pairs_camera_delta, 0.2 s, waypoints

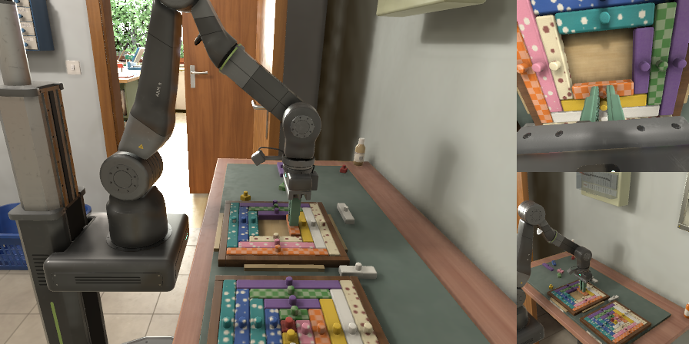R 81 107 766, -3 93 35, -3 -36 93, 10. Base. Camera 427, 4 -93 -36

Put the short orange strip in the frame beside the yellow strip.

position x=+2 y=+4 z=+0 rotation rx=+0.4 ry=+0.1 rz=-0.2 grip=+16
